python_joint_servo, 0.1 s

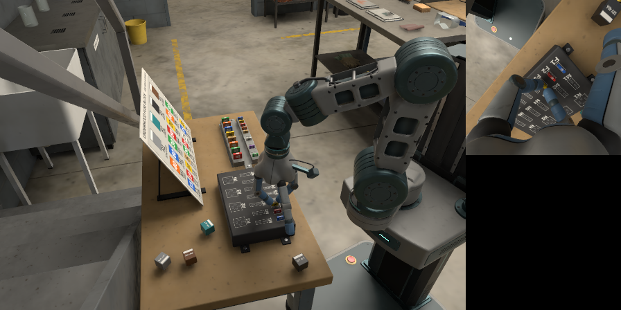R joints -20 64 -12 136 0 56 -27, 390 -106 77, 0 0 -100, 96 -27 0, 6, tips 0 -13 156, 123 0 138, 0 13 157, -123 0 138. Torso joints 552. Base. Camera 760 437 745, -33 -71 -62, -89 46 -5
arm.servo_j([-0.357, 1.113, -0.210, 2.369, -0.001, 0.981, -0.479])
arm.gripper.move(0.006)
arm.move_thumb(0.000, -0.013, 0.156)
arm.move_index(0.123, 0.000, 0.138)
arm.move_middle(0.000, 0.013, 0.157)
arm.move_ring(-0.123, 0.000, 0.138)
torso.move(0.552)
base.move(0.000, 0.000, 0.000)

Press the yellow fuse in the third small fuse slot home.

arm.servo_j([-0.355, 1.110, -0.191, 2.386, 0.000, 0.946, -0.479])
arm.gripper.move(0.007)
arm.move_thumb(0.000, -0.013, 0.158)
arm.move_index(0.124, 0.000, 0.137)
arm.move_middle(0.000, 0.012, 0.157)
arm.move_ring(-0.124, 0.000, 0.137)
